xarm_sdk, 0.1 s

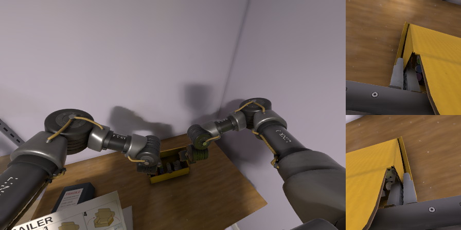R 525 -208 958, 53 0 -85, -3 -100 -2, 3. L 525 3 958, 52 1 -85, 3 -100 1, 3. Base. Camera 138 -23 1546, 79 -22 -57, -26 -97 0
right.set_servo_cartesian([525.3, -208.1, 958.1, -178.8, -31.8, -2.1])
right.set_gripper_position(22)
left.set_servo_cartesian([525.2, 2.9, 957.6, 179.4, -31.6, 2.3])
left.set_gripper_position(23)
base.move(0.0, 0.0, 0.0)

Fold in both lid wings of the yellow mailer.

right.set_servo_cartesian([527.0, -209.0, 954.6, -179.7, -30.9, -1.9])
right.set_gripper_position(28)
left.set_servo_cartesian([526.5, 2.6, 955.2, 180.2, -30.7, 2.2])
left.set_gripper_position(28)
base.move(0.1, 0.0, 0.0)
